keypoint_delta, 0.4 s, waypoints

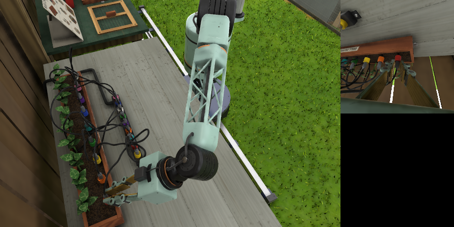R -191 791 284, -76 65 -2, 2 0 -100, 19. Camera 930, 0 79 62, 100 0 0

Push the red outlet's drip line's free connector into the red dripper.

R503497501500500507501500492
